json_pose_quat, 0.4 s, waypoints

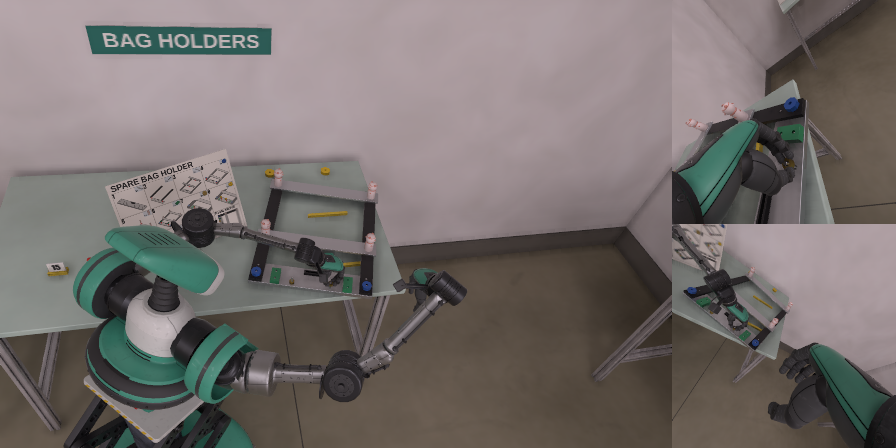R 475 -522 355, 0 1 -100, 83 56 1, 45, tips 15 17 124, 21 76 125, 4 76 125, -13 77 122, -28 79 109. L 597 -214 49, 1 0 -100, -87 50 -1, 9, tips 14 -34 124, 23 -57 125, 6 -59 125, -10 -43 56, -22 -42 51. Base. Camera -343 -670 1401, 62 31 -72, 55 -83 11
{"right": {"position": [0.475, -0.522, 0.355], "rotation": [0.001, -0.466, -0.885, -0.003], "gripper": 0.045, "thumb": [0.015, 0.017, 0.124], "index": [0.021, 0.076, 0.125], "middle": [0.004, 0.076, 0.125], "ring": [-0.013, 0.077, 0.122], "little": [-0.028, 0.079, 0.109]}, "left": {"position": [0.597, -0.214, 0.049], "rotation": [0.003, -0.500, 0.866, -0.003], "gripper": 0.009, "thumb": [0.014, -0.034, 0.124], "index": [0.023, -0.057, 0.125], "middle": [0.006, -0.059, 0.125], "ring": [-0.010, -0.043, 0.056], "little": [-0.022, -0.042, 0.051]}, "base": [0.000, 0.000, 0.000]}

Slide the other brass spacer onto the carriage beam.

{"left": {"position": [0.597, -0.214, 0.033], "rotation": [0.003, -0.500, 0.866, -0.004], "gripper": 0.000, "thumb": [0.016, -0.044, 0.121], "index": [0.023, -0.053, 0.124], "middle": [0.006, -0.053, 0.122], "little": [-0.021, -0.041, 0.051]}}
